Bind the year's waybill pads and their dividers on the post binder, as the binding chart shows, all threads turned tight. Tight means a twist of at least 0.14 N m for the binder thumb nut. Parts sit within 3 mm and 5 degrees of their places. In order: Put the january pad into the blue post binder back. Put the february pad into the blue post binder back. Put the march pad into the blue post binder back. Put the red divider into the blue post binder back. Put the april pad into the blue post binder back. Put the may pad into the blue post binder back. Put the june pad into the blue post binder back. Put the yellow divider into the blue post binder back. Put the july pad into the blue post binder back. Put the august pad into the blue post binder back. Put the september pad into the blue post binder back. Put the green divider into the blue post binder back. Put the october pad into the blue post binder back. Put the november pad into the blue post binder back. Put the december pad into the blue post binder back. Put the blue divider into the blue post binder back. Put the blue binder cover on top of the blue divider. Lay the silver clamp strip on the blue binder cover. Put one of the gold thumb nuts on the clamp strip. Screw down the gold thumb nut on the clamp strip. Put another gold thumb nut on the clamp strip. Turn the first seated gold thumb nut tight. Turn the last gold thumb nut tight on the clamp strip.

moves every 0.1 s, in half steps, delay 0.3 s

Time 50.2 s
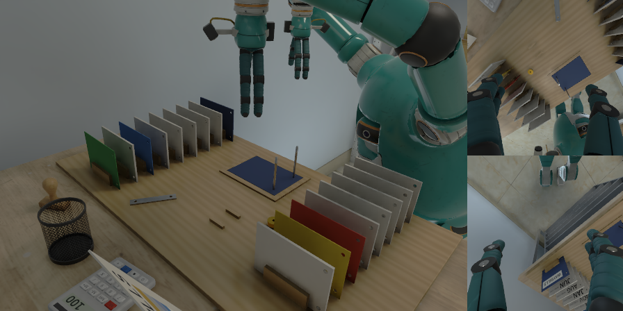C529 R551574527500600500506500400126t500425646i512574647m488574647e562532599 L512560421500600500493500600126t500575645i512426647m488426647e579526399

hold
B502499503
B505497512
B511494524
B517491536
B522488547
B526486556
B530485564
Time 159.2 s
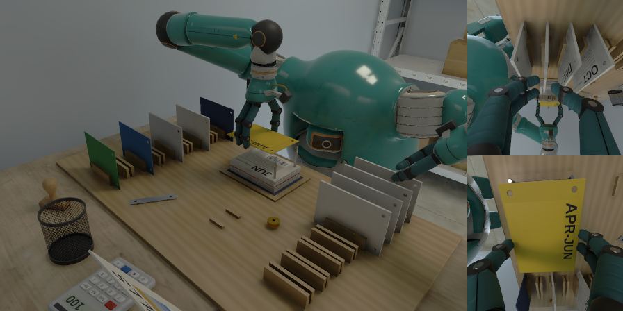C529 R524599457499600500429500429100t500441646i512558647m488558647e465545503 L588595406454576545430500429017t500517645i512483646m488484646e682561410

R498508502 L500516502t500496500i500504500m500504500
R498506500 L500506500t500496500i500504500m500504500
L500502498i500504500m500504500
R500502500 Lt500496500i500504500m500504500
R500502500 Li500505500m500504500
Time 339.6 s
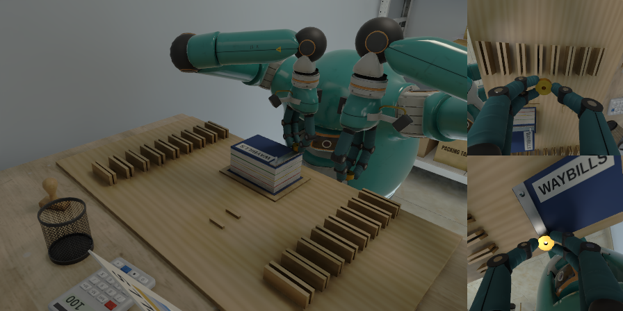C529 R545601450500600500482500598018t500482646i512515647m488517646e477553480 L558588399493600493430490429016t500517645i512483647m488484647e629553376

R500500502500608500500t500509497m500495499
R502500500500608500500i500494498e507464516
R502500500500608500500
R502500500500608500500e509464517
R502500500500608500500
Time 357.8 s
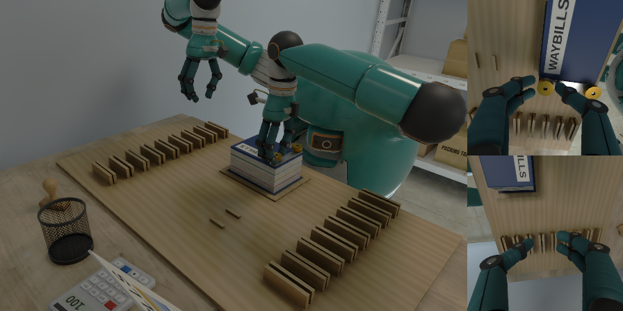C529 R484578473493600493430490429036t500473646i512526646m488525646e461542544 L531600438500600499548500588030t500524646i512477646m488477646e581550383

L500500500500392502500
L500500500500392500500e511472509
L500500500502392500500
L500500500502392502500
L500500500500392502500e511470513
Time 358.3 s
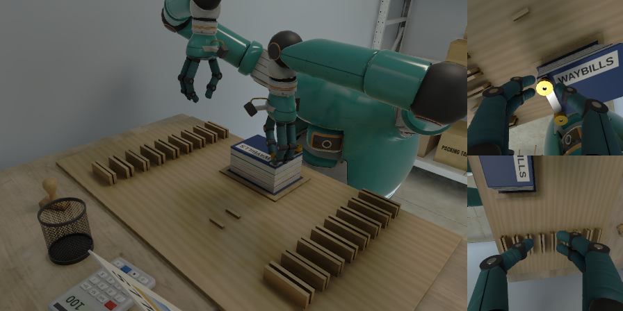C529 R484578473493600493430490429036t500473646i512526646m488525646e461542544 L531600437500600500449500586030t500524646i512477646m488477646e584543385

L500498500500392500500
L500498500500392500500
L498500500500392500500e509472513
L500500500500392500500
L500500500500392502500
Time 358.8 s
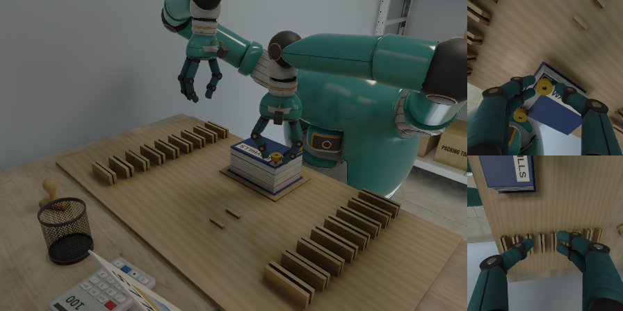C529 R484578473493600493430490429036t500473646i512526646m488525646e461542543 L531600437500600500400500501030t500524646i512477646m488477646e587536388

L500500500500392502500e511472517
L500500500502392500500e507484510
L500500500502392500500e502494504
L500500500500392500500t500494500i500505500m500505500e502494504
L500500500500392500500
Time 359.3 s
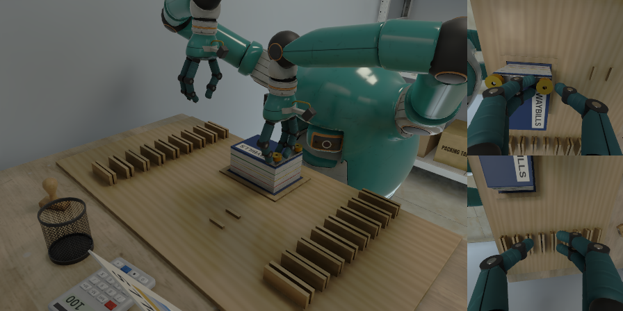C529 R484578473493600493430490429036t500473646i512526646m488525646e461542543 L530600437500600500447500415030t500524646i512477646m488477646e589529392

L500500500500416500500t500494500
L500498500500460502500t500500499i500505500m500505500
Lt500500499i500505500m500505500
L500500502500500500500i500505500m500505500
Li500499500m500505500
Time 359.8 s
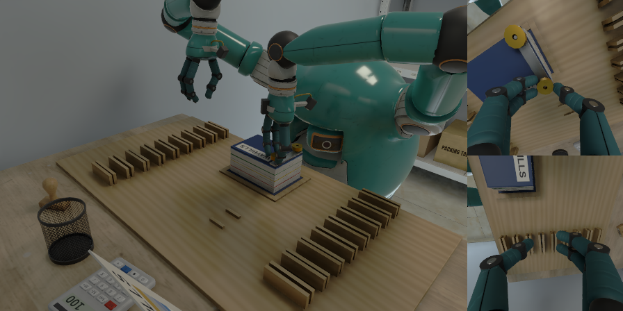C529 R484578473493600493430490429036t500473646i512526646m488525646e461542543 L530600437500600500532500405022t500520646i512481647m488481646e590526394

L500500500m500505500
L500500500500526500500t500499500m500502500
L500500500500568500500t500496499i500505499m500502499
L500500498500598498500t500493498i500508498m500504498
L502500500498606498500t500495499i500505499m500502499e491524485
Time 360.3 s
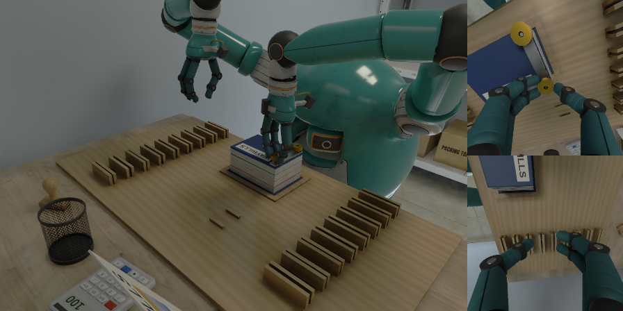C529 R484578473493600493430490429036t500473646i512526646m488525646e461542543 L530600437500600500531500405020t500522646i512482647m488487647e590527394

L500500500498608500500t500496499i500504499m500503499
L500500500500608500500t500495498i500505498m500504498
L500502498500608500500t500494498i500506498m500505498e493526484
L500502498500608500500
L500500498498608498500t500494498i500507498m500506498
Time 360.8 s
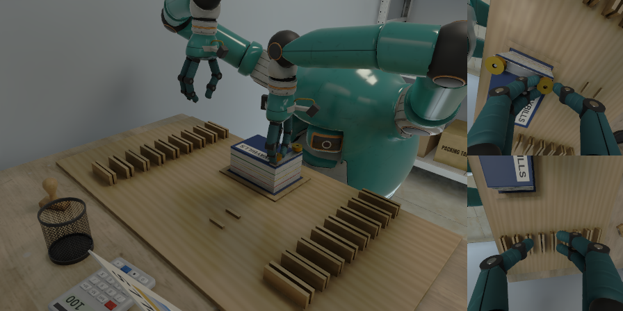C529 R484578473493600493430490429036t500473646i512526646m488525646e461542543 L530600438500600500442500418018t500520646i512484647m488487647e587534389

L498500498498608498500t500493498
L498502498500608500500m500507497e491524491
L498502498500608500500i500508497
L498500498500608500500
L498500498500608500500
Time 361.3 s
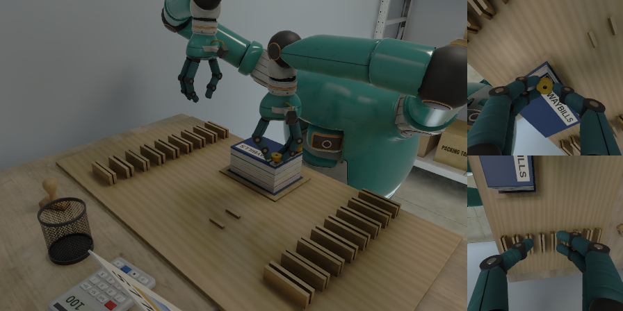C529 R484578473493600493430490429036t500473646i512526646m488525646e461542544 L531600438501600500400501507017t500519645i512484647m488487647e585542386

L498500498500608500500e493522492
L496500498498608500500
L496502500498608500500
L496502500500608500500
L496500500500610500500e490522497
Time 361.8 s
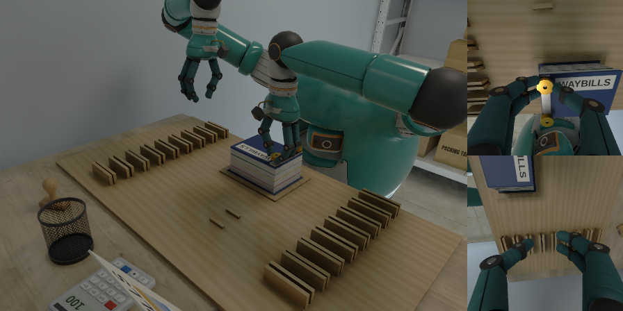C529 R484578473493600493430490429036t500473646i512526646m488525646e461542543 L531600437500600500454500589017t500519645i512484646m488487646e582549383

L496500500500610498500
L496500502500608498500
L496502502500608500500
L496502502500608500500e496510498
L498500502500608500500t500492497i500506498m500506498e498494504
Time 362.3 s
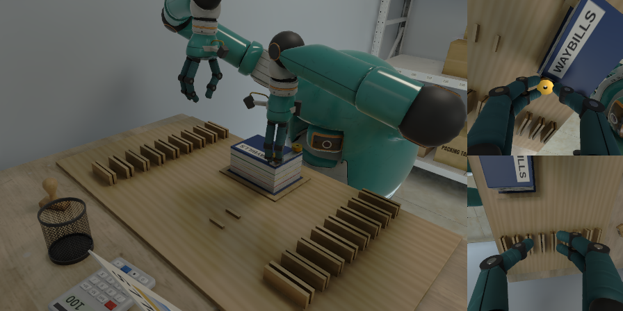C529 R484578473493600493430490429036t500473646i512526646m488525646e461542544 L531600437501600500552500585017t500520645i512485646m488487646e579556382

L498500504500608500500e498498502
L498502502500610500500e500496502
L498502502500610498500t500496499i500503499m500503499e496500502
L500500504500608498500t500500501i500501500m500500499
L500500502500584500500t500502500i500499500m500498500
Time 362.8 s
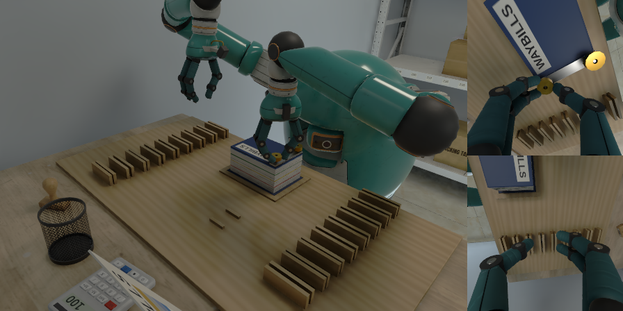C529 R484578473493600493430490429036t500473646i512526646m488525646e461542544 L531600437500600500600500500017t500520645i512485646m488487646e579557382

L500502502500542500500t500503500i500497500m500497500
Lt500504499i500496500m500496500
Lt500504500i500496500m500496500
Lt500501500m500496500
L500500500500498500500t500499500i500497500m500495500
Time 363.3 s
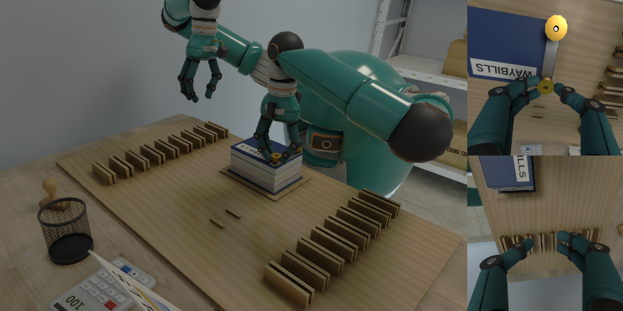C529 R484578473493600493430490429036t500473646i512526646m488525646e461542544 L530601437500600500577500436022t500523646i512483646m488485646e577560382

L500500500500466500500
L500500500500424500500i500498500m500497500e510476501
L500498500500400502500
L500498500500392502500
L500500500502390502500m500499500e510474505
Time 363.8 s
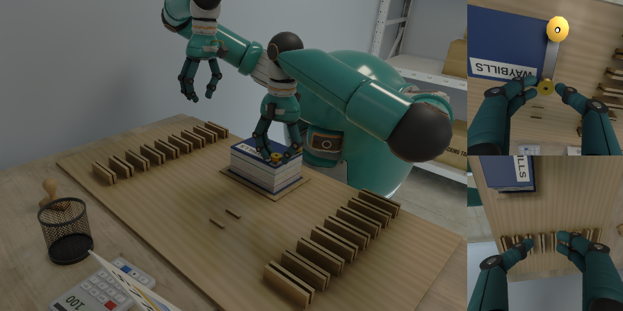C529 R484578473493600493430490429036t500473646i512526646m488525646e461541544 L531601437500600500587500451028t500524645i512478646m488479646e578558382

L500500500502392500500
L502500500500392500500
L500500500500392502500e512472505
L500500500500392502500
L500498500500392502500
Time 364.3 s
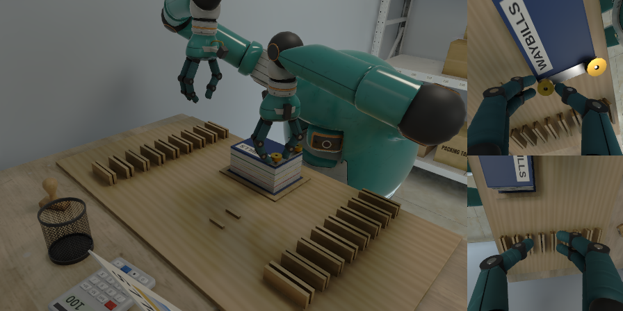C529 R484578473493600493430490429036t500473646i512526646m488525646e461542544 L531601437501600500588499548029t500524645i512478647m488477646e581551383

L500500500500392500500e511470509
L500500500502392500500
L500498500500392502500
L500500500500392502500e511474509
L500500500500392500500
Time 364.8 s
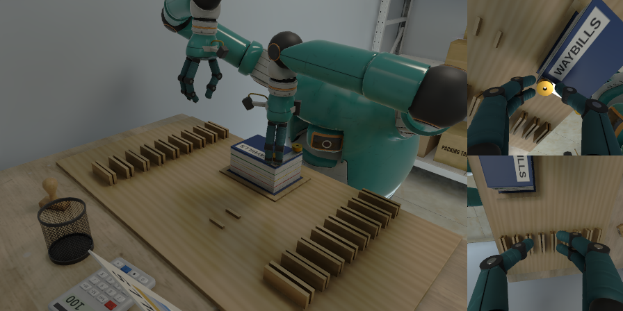C529 R484578473493600493430490429036t500473646i512526646m488525646e461542544 L531601437501600500504500600029t500524645i512477647m488477646e584544385

L500500500500392500500
L498500500500392502500e509472513
L500500500500392502500
L500500500502392502500
L500500500502392500500e511470515
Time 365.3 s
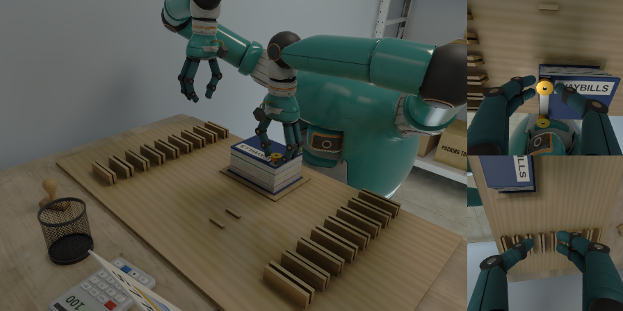C529 R484578473493600493430490429036t500473646i512526646m488525646e461542544 L531601437500600500417500555029t500524645i512477647m488477646e586537388

L500498500500392500500
L500498500500392500500
L500500500500392500500e502492506
L500500500500392502500
L500500500500392502500e502500500
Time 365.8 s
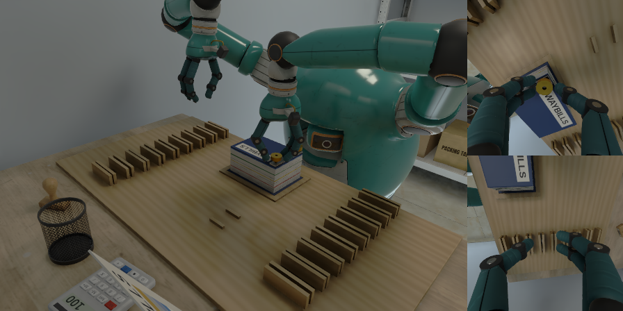C529 R484578473493600493430490429036t500473646i512526646m488525646e461541544 L531601437500600500409500457029t500524645i512477647m488477646e589529392

L500500500500392500500t500498500i500501500m500501500e498508494
L500502500502392500500t500495500i500505500m500504500
L500500500500394500500
L500498500500424500500t500495500i500505500m500504500
L500498502500468500500t500501500i500505500m500504500
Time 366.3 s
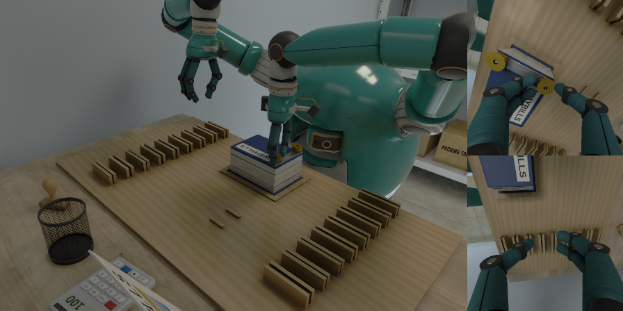C529 R484578473493600493430490429036t500473646i512526646m488525646e461542544 L531601437500600500489500401028t500523645i512478646m488478646e589529392

L500500500i500505500m500504500
Li500500499m500504501
Li500499500m500504501
L500500500500532500500m500505500
L500500500500578500500m500506500
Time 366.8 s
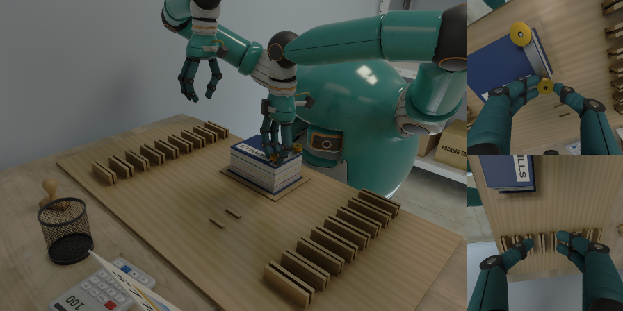C529 R484578473493600493430490429036t500473646i512526646m488525646e461542544 L531601437500600500533500406021t500522646i512484647m488484646e590526394

L500502500500602500500t500497499i500502499m500502499
L502502500500606500500t500494498i500504498m500503498
L502502498500608498500t500491497i500506498m500505497
L502500498498608498500t500491497i500506498m500506497
L502500498498608500500e493522488
